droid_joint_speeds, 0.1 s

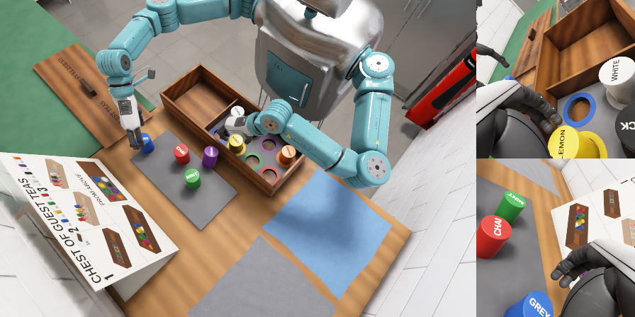R joints 105 34 -79 65 99 -65 -22, 685 -185 105, 0 0 -100, 64 76 0, 65, tips 15 7 124, 21 87 125, 4 87 126. L joints 92 36 -69 117 77 -70 14, 478 37 81, 0 0 -100, -42 91 0, 52, tips 15 -13 124, 21 -80 125, 4 -80 125. Torso joints 173. Base. Camera 818 319 844, -34 -27 -90, -67 74 3

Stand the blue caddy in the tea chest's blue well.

[-0.15, 0.02, 0.00, 0.05, -0.07, 0.13, -0.01, 0.37, 0.000, 0.000, 0.000, 0.000, 0.000, 0.000, 0.000, 0.000, 0.000, 0.18, -0.03, 0.14, -0.09, 0.23, -0.16, -0.04, 0.45, 0.000, 0.000, 0.000, 0.000, 0.000, 0.000, 0.000, 0.000, 0.000, 0.000, 0.000, 0.000, 0.00]
